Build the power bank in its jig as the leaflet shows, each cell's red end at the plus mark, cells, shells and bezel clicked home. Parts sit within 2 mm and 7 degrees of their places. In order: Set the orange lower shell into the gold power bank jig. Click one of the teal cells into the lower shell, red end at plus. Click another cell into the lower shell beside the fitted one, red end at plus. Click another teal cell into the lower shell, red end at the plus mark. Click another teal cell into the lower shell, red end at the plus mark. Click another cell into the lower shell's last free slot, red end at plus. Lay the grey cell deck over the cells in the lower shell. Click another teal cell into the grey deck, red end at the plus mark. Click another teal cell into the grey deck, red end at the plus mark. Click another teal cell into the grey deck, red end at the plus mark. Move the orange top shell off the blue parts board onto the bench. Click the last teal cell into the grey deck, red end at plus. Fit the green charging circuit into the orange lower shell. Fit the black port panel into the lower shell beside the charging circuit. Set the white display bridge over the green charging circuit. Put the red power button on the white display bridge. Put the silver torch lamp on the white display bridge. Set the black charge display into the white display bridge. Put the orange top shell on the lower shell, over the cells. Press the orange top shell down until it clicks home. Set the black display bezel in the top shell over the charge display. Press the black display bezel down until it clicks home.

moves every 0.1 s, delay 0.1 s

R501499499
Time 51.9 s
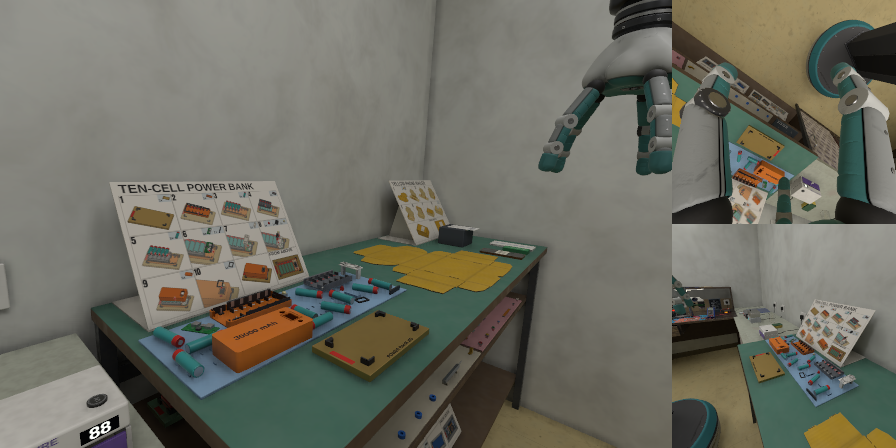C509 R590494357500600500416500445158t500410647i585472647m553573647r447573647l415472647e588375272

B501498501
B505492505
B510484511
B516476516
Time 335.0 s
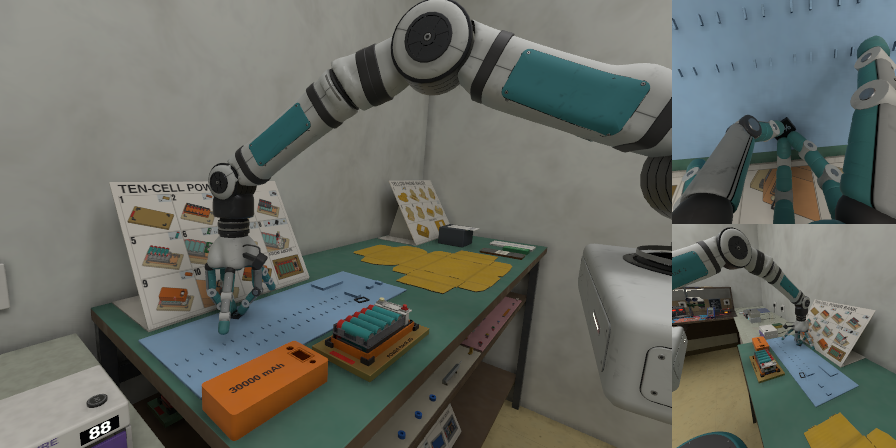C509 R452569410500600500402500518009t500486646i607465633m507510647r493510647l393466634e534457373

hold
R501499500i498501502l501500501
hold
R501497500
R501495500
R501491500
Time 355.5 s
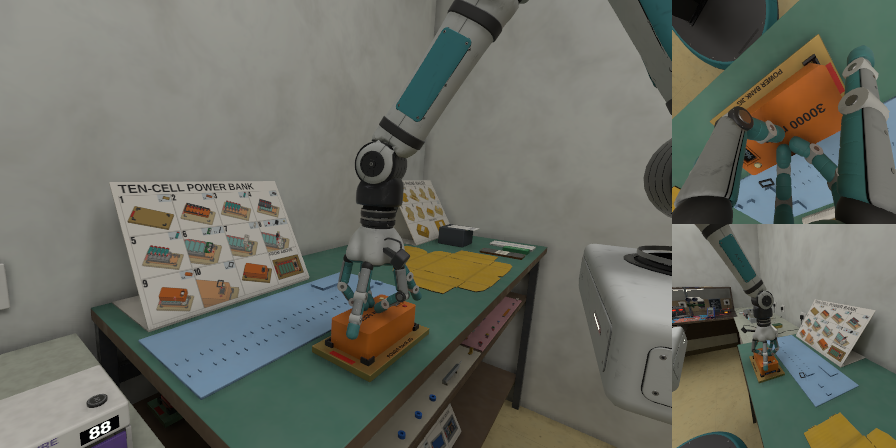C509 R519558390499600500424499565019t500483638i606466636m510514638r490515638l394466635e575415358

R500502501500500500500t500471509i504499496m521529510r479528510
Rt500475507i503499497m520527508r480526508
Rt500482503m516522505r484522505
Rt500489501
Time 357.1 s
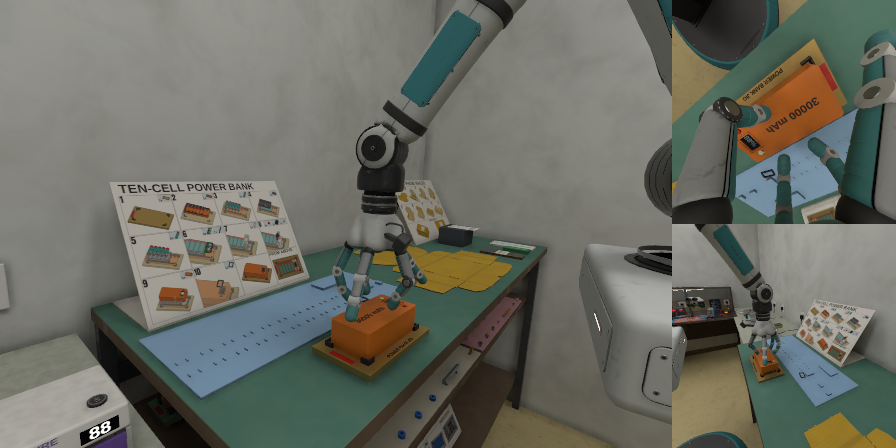C509 R519553390499600500424499565064t500460646i613464629m524533647r476533646l388464630e578414356

R501495503500498500500t500504500m498496500r502497500
R501490506500495500500t500508500m496494500r504494500
R501490516500487500500t500510500m494492500r506492500
R501495529499477500500t500511500m493491500r507491500
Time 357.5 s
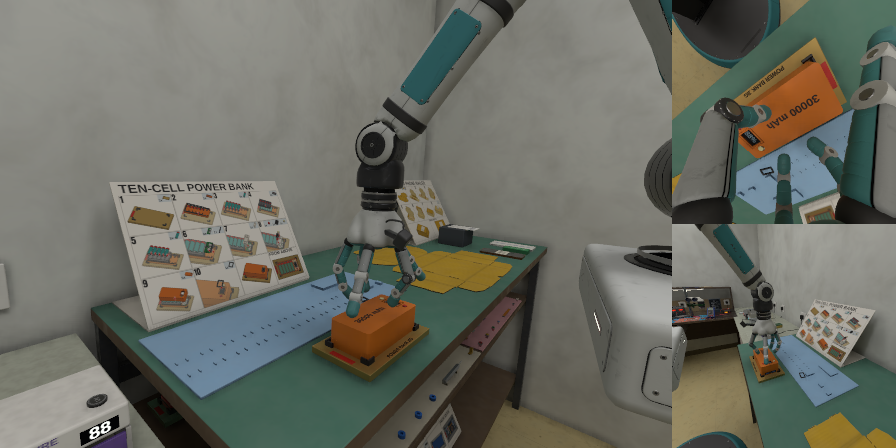C509 R519550393499600501418499557052t500467647i613463629m521528647r479528647l388464630e579413356

R501500538499469500500t500511500m493490500r507490500
R500501543500465500500t500505500m497495500r504494500
R500500544500463500500t500504500m497495500r503496500
R500499544500462500500t500502499m498498499r501498499
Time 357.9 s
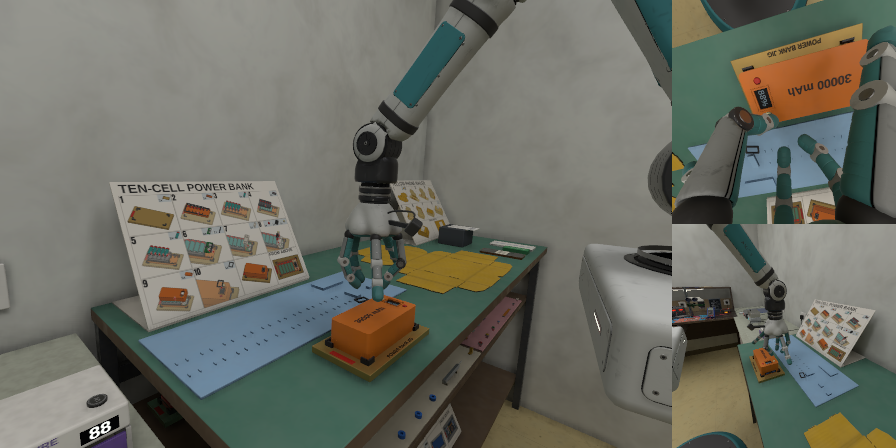C509 R518550408500600499402500518033t500476647i613463629m515520647r485520647l388464630e576417365

R500501544500462500500t500511495i498500502m494492496r506493496l501500501
R500504543501463500500t500501500i499500500m499499500r501498500l499500499
R500514538501467500500t500505498i499500501m497496498r503496498l500500499
R500526531501473501500t500495503i501500499m502503502r498502502l499500499
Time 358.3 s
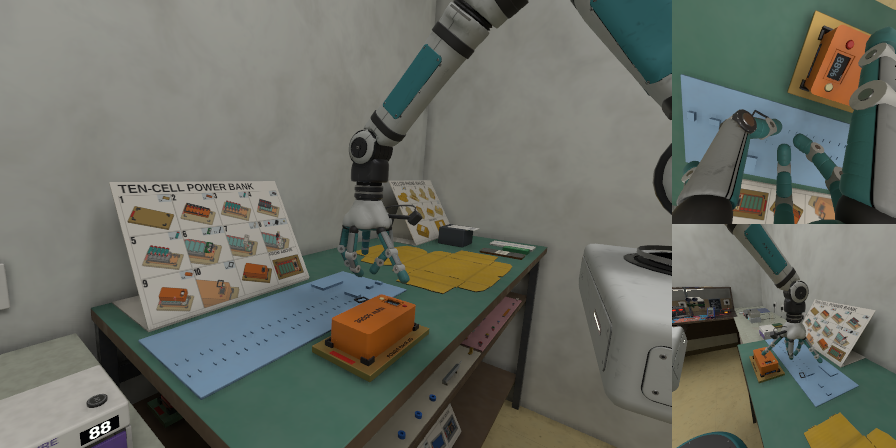C509 R518552427501600499407500464022t500482645i611464630m512516645r488516645l389464631e572422375

R501532520501482501500m501502501r499501501l497499497
R501531510501491500500t500496502l498499498
R501525504501496500500i502499498l496499496
R501517501
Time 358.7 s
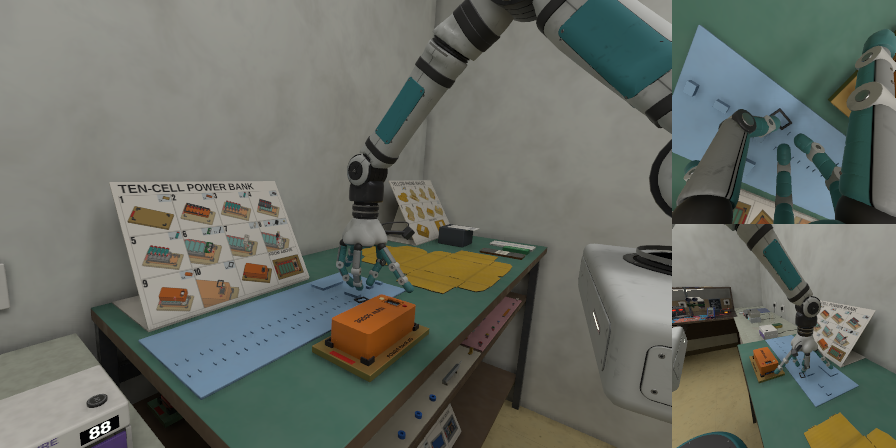C509 R518565434501600499417500443026t500479647i611464631m513517646r487517646l390464632e566430383

R501508499
R501503499i501500499
hold
hold
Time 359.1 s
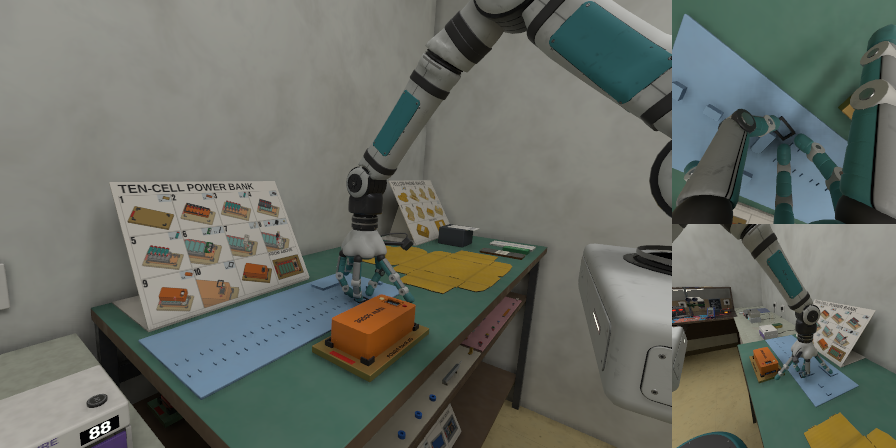C509 R518568434500600500418500443027t500478647i613463629m513517646r487517646l389464631e565431384

hold
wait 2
R501501500
R500503500
R500503500
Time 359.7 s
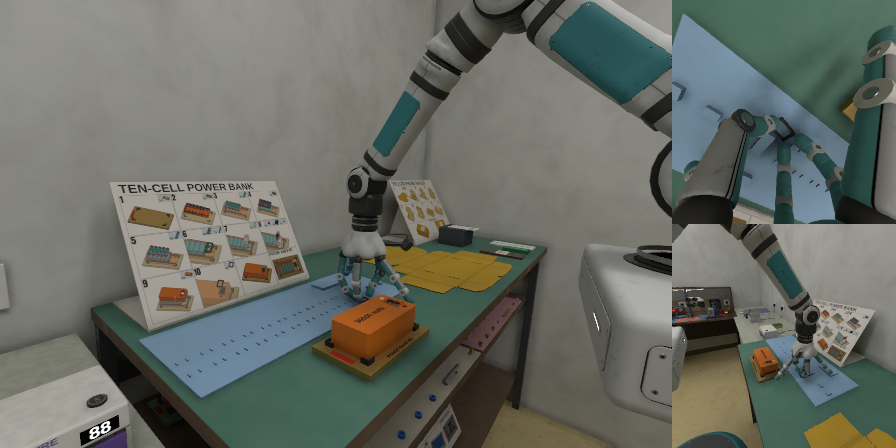C509 R518569434500600500418500443027t500478647i613463629m513517646r487517646l389464631e565431384

hold
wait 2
Rt500504500m498498500r502498500l498499498
Rt500505500m497496500r503497500
Rt500505500r503497500
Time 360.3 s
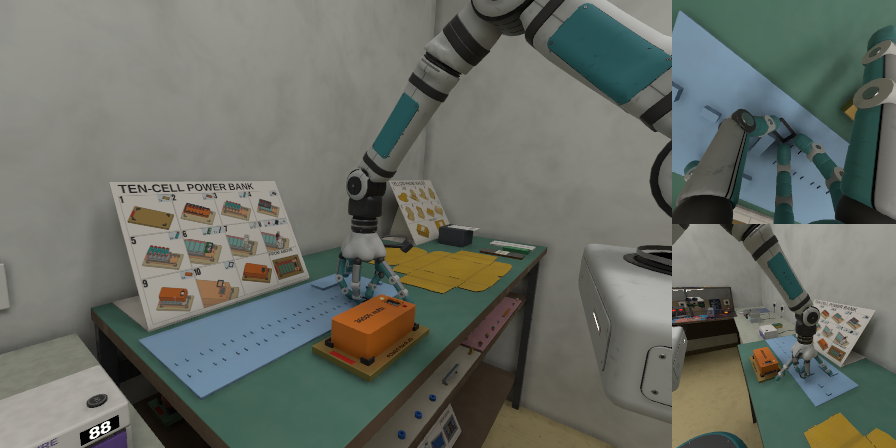C509 R518570434500600500418500443024t500480647i613463629m512517647r488516646l389464631e565431384

Rt500505500m497496500r503496500
Rt500501499m499499499r500499499
Rt500502498i497501503m499498498r501498498l500500499
R501500500i496501504r501498498l501500501
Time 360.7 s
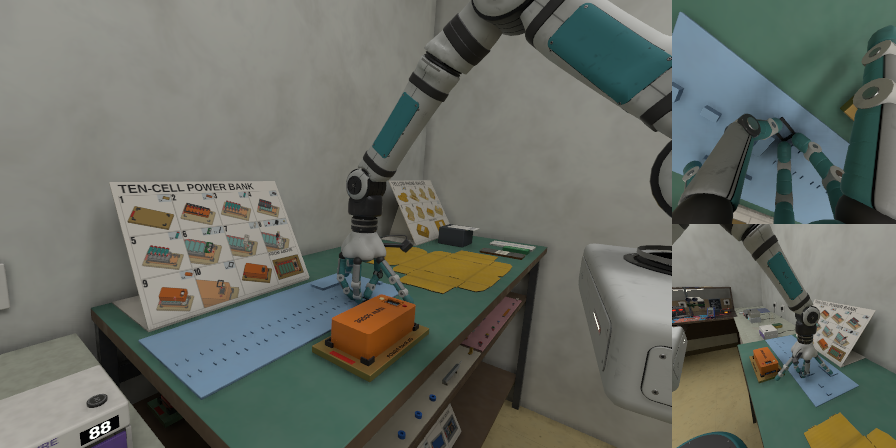C509 R518569434500600500418500443020t500482647i613463629m511515647r489515647l389464631e565431384

hold
Rt500503499
Rl500501500
hold
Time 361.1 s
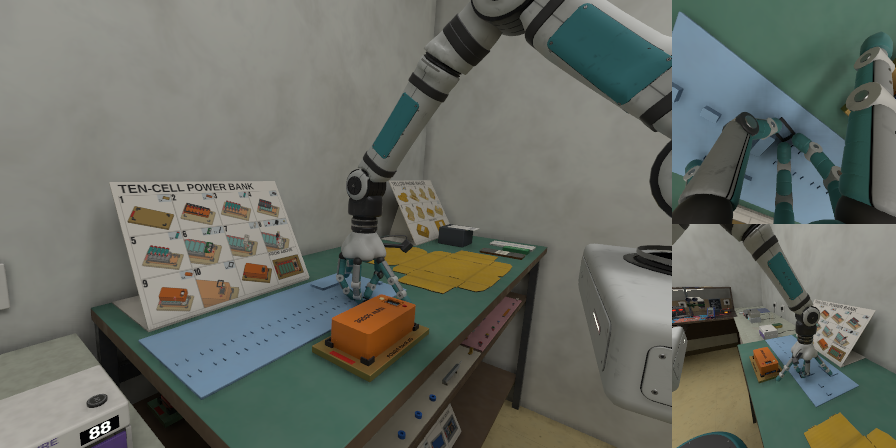C509 R518569434500600500418500443021t500482647i609464633m511515646r489515646l391465633e565431384

hold
R501499500l502500501
R501498500l503500502
R501496500
R501494500
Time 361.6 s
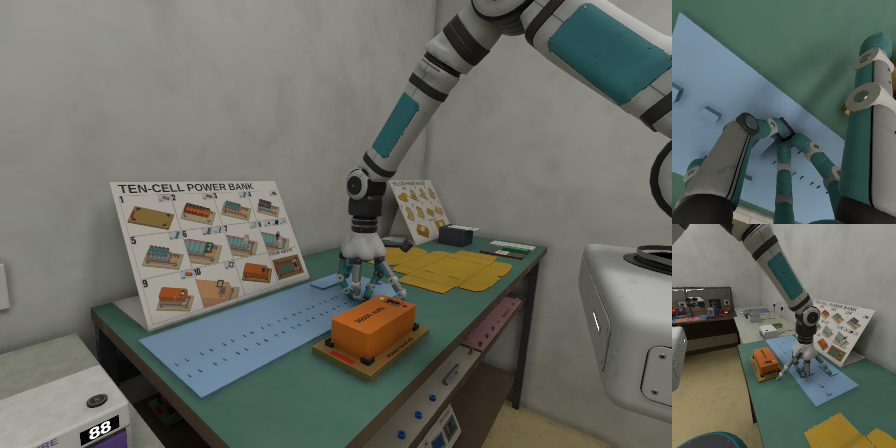C509 R518569435500600500418500443021t500482647i609464633m511515646r489515646l394465634e565431384

R501490499
R501485499500501501500
R501478498500503501500
R503472493500508500500
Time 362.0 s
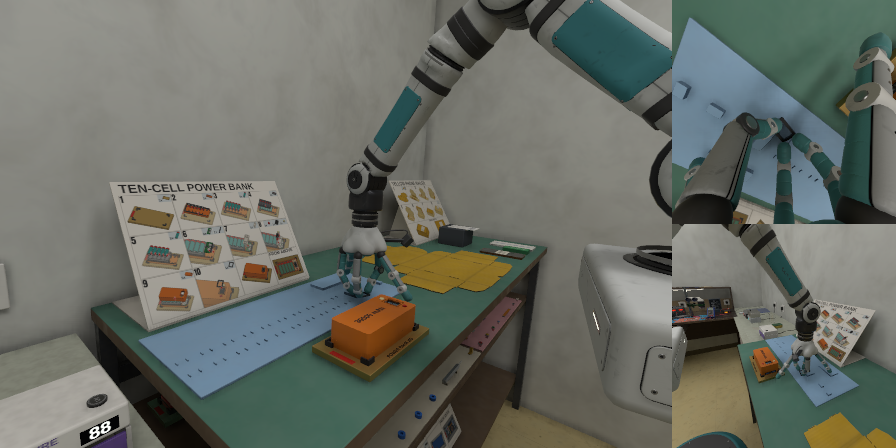C509 R518563434500600500417499445021t500482647i609464633m511515646r489515646l394465635e568428382

R505468485500515499500
R508473476500525500500
R511483467500536500500
R513493461499542500500
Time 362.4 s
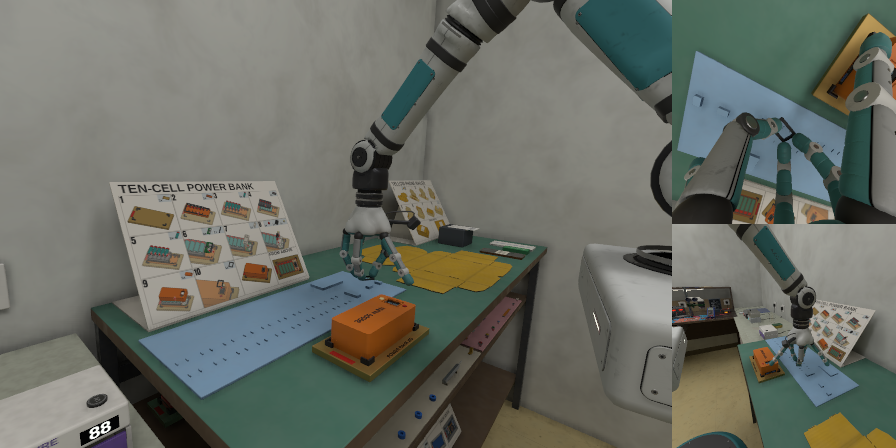C509 R521552424500600500403500478021t500482647i609464633m511515646r489515646l394465635e574420372

R514498460499544499500
R513499462499542499500
R512499466499537500500
R511499471500532500500
